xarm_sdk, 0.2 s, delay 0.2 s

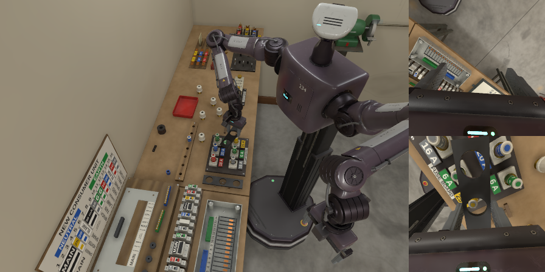R 278 -212 129, 0 0 -100, 53 -85 0, 49. L 405 481 470, 0 0 -100, 0 100 0, 110. Base. Camera 771 594 1249, -24 -59 -77, -90 43 -5
right.set_servo_cartesian([277.6, -212.4, 129.0, 179.8, 0.1, 31.9])
right.set_gripper_position(378)
left.set_servo_cartesian([405.5, 480.6, 470.0, -179.9, -0.2, 179.9])
left.set_gripper_position(850)
base.move(0.0, 0.0, 0.0)

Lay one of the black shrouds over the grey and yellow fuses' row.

right.set_servo_cartesian([299.4, -154.3, 110.4, 180.1, -0.2, 52.7])
right.set_gripper_position(303)
left.set_servo_cartesian([403.5, 481.8, 470.0, -179.9, -0.1, 180.0])
base.move(-0.1, 0.0, 0.0)
